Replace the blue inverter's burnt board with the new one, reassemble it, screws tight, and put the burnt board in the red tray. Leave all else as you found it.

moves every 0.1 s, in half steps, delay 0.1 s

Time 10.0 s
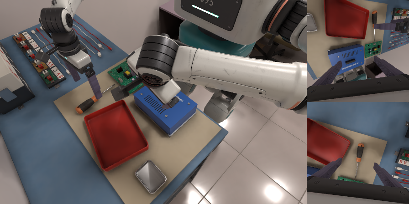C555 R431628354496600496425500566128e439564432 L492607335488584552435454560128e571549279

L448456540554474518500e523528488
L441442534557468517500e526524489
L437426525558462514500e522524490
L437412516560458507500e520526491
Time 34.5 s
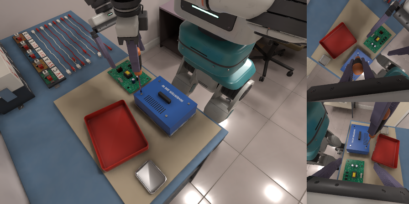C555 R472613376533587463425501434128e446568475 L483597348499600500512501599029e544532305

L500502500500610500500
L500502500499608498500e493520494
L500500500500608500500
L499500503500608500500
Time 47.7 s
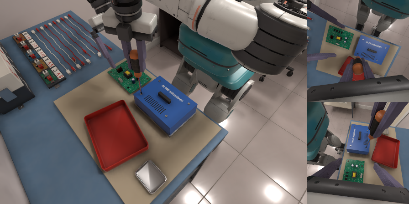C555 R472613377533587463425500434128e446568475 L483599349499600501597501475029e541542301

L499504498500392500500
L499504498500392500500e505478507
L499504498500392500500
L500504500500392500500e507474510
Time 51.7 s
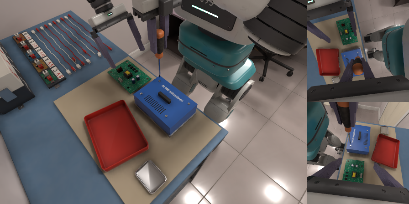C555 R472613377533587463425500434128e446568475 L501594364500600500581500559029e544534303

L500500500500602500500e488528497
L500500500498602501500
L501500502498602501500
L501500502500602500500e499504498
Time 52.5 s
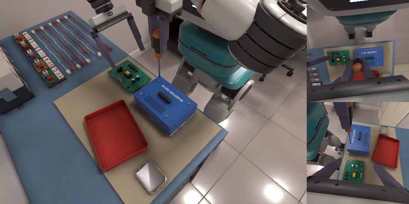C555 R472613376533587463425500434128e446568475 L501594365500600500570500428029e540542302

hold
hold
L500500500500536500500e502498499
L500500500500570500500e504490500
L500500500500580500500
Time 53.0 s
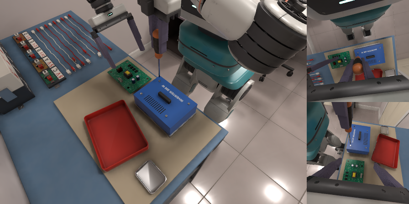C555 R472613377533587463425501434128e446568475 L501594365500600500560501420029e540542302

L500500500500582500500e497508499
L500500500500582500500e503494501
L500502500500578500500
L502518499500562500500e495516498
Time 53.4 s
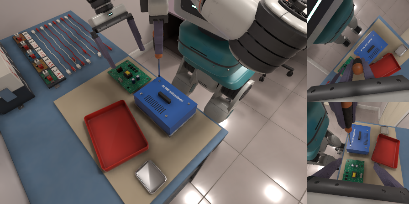C555 R472613377533587463425501434128e446568475 L501594364500600500494500400029e541542302

L500534500500542500500e494522496
L497530499500522500500e496518495
L500520500500500500500
L500510500500454500500
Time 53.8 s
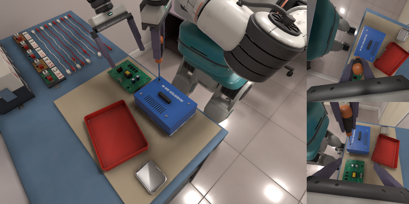C555 R472613376533587463425500434128e446568475 L501600364500600501468501405029e539546301

L500508500500410500500
L500508500502392499500e513476499
L500508500502390499500e513472501
L500508500500390500500e512472503
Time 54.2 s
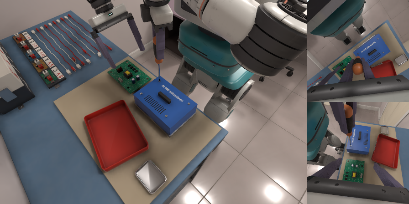C555 R472613377533587463425501434128e446568475 L501600364500600501522501402029e541542301

L500508500500390500500e512472503
L498506501500388500500e509476505
L498506501500388500500
L499506498500390500500
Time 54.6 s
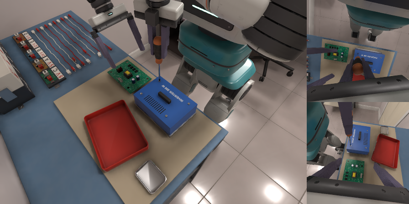C555 R472613377533587463425500434128e446568475 L501600365499600501592501460029e544536302

L499506498500390500500
L499504498500388500500
L500504500500388500500e515464513
L500504500500390500500
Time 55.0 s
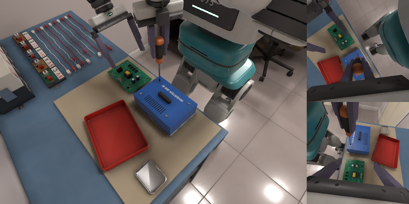C555 R472613377533587463425500434128e446568475 L501600364499600501595501532029e546531304

L500504500500390500500e515462520
L500504500500388500500
L500504500500388500500e515462524
L500504500500390500500
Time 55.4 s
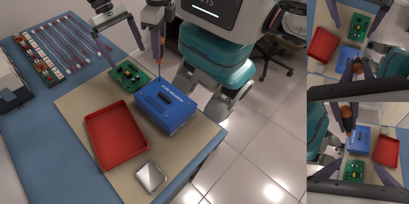C555 R472613377533587463425501434128e446568475 L501600364499600500530500595029e549523307

L500504500500390500500e515462530
L500504500500388500500
L500504500500388500500e516464537
L500504500500390500500
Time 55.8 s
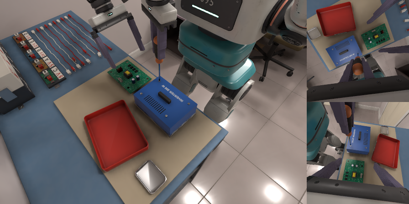C555 R472613377533587463425501434128e446568475 L501600364499600499449500586029e553514313

L500504500500390500500e516464541
L500504500500388500500e513472534
L500502500500396500500e505490515
L502490499500442500500
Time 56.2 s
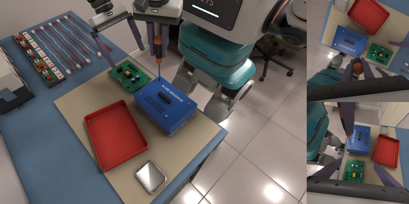C555 R472613377533587463425500434128e446568475 L501600364500600499402500521029e556507321

L502478499500494500500
L500482500500548500500
L500494500500590500500
L497500499500606500500e480536463
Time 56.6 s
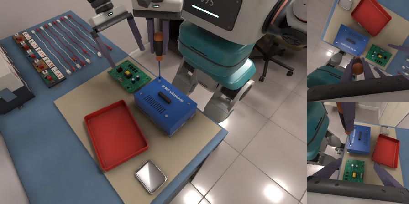C555 R472613377533587463425500434128e446568475 L501597364500600499403500522029e557508319

L500500500499608498500
L501500502499608498500e481534471
L498502501500608500500
L499502498500608500500e484536474
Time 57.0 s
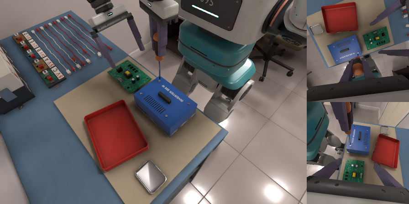C555 R472613377533587463425500434128e446568475 L501597364500600499460501592029e552516311

L500502500500608500500
L500500500500608500500e485534480
L500500500500608500500
L500502500498608501500
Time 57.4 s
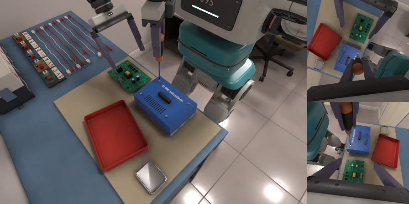C555 R472613377533587463425501434128e446568475 L501597364499600500531500595029e548525306

L500502500498608501500e486532489
L501500502500608500500
L501500502500610500500e487532490
L500502500500610500500
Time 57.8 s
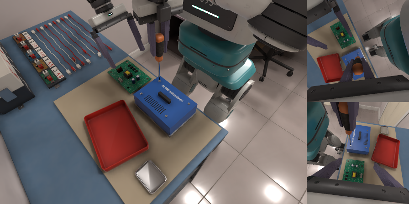C555 R472613377533587463425500434128e446568475 L501597364499600501595501531029e545533303

L500502500500608500500
L500500500500608500500e488528497
L500500500498608501500
L500500500498608501500
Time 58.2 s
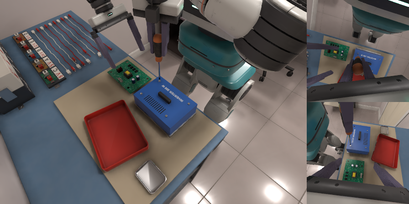C555 R472613376533587463425500434128e446568475 L501598364500600501587501450029e542540302

L500502500500608500500e490526498
L500502500500608500500e495516498
L501500502500602500500e500498500
L500500500500564500500
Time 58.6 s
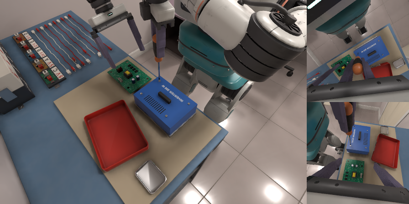C555 R472613376533587463425501434128e446568475 L501598364500600501522501402029e540545301

hold
hold
L500498500500500500500
hold
L501502502500502500500
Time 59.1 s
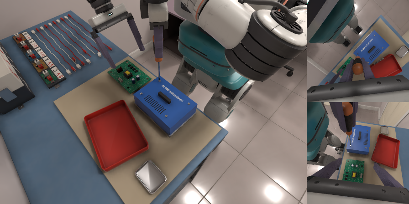C555 R472613377533587463425501434128e446568475 L501598364500600501503501400029e540545301

L500510500500510500500
L500518500
L500512500500466500500e506492498
L500504500500416500500e511476500
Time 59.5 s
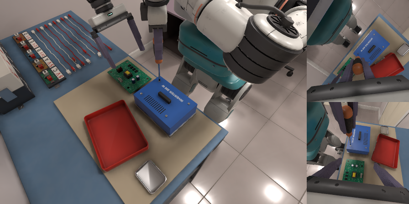C555 R472613376533587463425501434128e446568475 L501600364500600501503501400029e539546301

L500504500500394500500
L500504500500390500500e512474502
L500504500500390500500
L500504500500390500500e511470506
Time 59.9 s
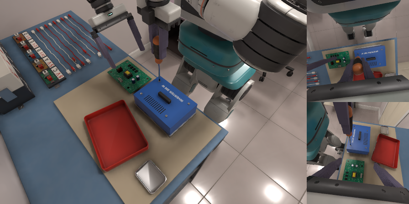C555 R472613377533587463425500434128e446568475 L501600364500600501573501431029e542541301

L500504500500390500500
L500504500500390500500e514466507
L500504500500388500500
L499504498500388500500e516466511
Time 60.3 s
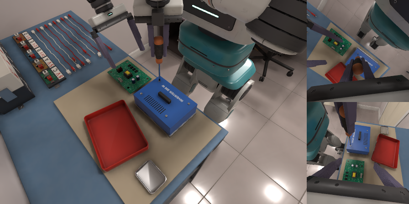C555 R472613376533587463425500434128e446568475 L501600365499600500600501507029e544534303

L499504498500390500500
L499504498500390500500e515464515
L500504500500390500500
L500504500500390500500e514462522
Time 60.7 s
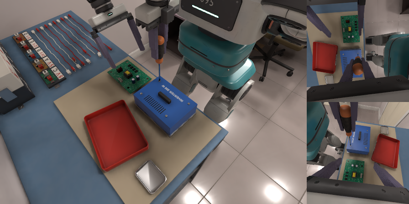C555 R472613377533587463425500434128e446568475 L501600364499600500561500579029e548526306

L500504500500390500500
L500504500500390500500e516462528
L500504500500390500500
L500504500500390500500e516462532
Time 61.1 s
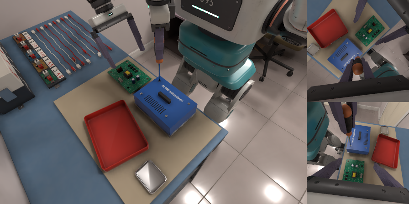C555 R472613377533587463425501434128e446568475 L501600364499600500482500598029e551518310

L500504500500390500500
L500504500500388500500e517464539
L500504500500388500500
L500502500500398500500e509480525
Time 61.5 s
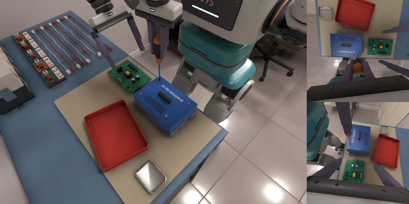C555 R472613377533587463425501434128e446568475 L501600364500600500415500552029e555510318

L500490500500442500500
L502478499500496500500
L500480500500550500500
L500494500500590500500
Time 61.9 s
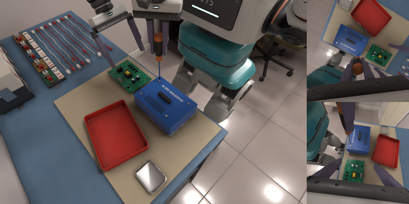C555 R472613376533587463425501434128e446568475 L501597364500600499403500522029e557507320

L499502498499606498500e480538463
L499502498499608498500
L500500500500608500500e483536470
L500500500500608500500
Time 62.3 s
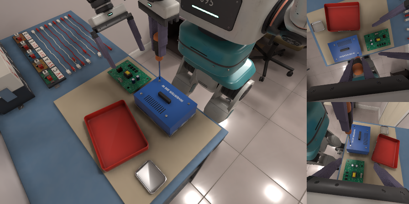C555 R472613377533587463425500434128e446568475 L501597364500600499454501589029e553515312

L500500500500608500500e483534477
L500500500500608500500
L500502500500608500500e483536481
L500502500500608500500
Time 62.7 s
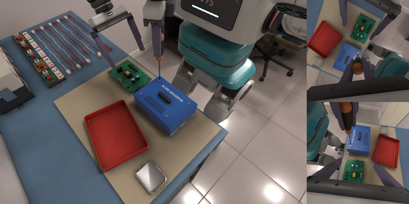C555 R472613377533587463425500434128e446568475 L501597364499600500534500594029e549523307

L501500502500608500500e485534487
L501500502498608501500
L500502500498608501500e491522493
L500502500500610500500e493518494
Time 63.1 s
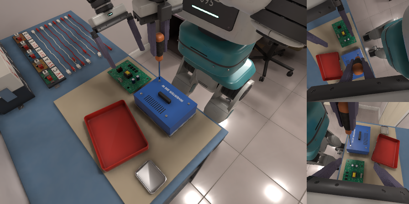C555 R472613377533587463425500434128e446568475 L501597364499600500593501538029e545531304

L500500500500610500500
L500500500500608500500
L500502500500608500500e487530495
L500502500500608500500
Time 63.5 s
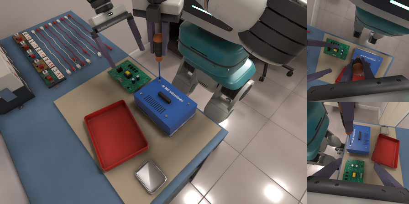C555 R472613376533587463425500434128e446568475 L501597364500600501590501456029e543538302

L500500500500608500500e489526496
L500500500500608500500
L501500502500610500500
L500502500500602500500e494514501
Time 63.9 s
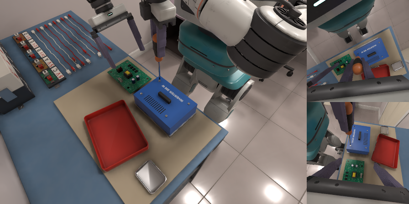C555 R472613376533587463425500434128e446568475 L501598364501600501528501404029e540544301

L500500500500562500500
hold
L500500500
L500500500500500500500
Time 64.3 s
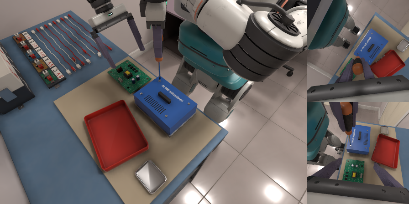C555 R472613377533587463425501434128e446568475 L501598365501600501490501401029e539546302

L500502500500502500500
L500510500500510500500
L500518500
L500514500500466500500e507494495
L500506500500418500500e510478498
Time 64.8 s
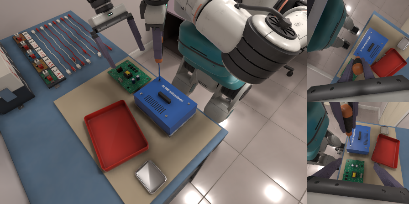C555 R472613377533587463425501434128e446568475 L501600364501600501485501401029e539547301

L500506500500396500500
L500506500500390500500e512474502
L500506500500388500500
L500506500500390500500
